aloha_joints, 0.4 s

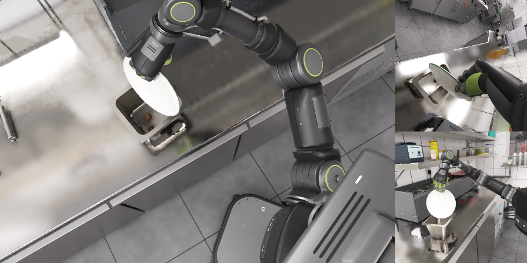R joints 122 60 95 74 -67 -97 -53, 497 -247 1144, 20 -22 -96, 34 93 -14, 0, tips 16 41 113, 24 54 111, 8 56 114, -11 58 111, -28 53 98. Torso joints 710. Camera 250 39 1843, 14 -25 -96, -93 -36 -4
[2.126, 1.042, 1.656, 1.287, -1.172, -1.684, -0.929, 0.00, 0.016, 0.041, 0.113, 0.024, 0.054, 0.111, 0.008, 0.056, 0.114, -0.011, 0.058, 0.111, -0.028, 0.053, 0.098, 0.710]

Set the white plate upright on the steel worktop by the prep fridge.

[2.137, 1.096, 1.671, 1.303, -1.145, -1.677, -0.918, 0.00, 0.023, 0.073, 0.096, 0.022, 0.036, 0.102, 0.005, 0.048, 0.109, -0.011, 0.055, 0.109, -0.028, 0.052, 0.098, 0.710]
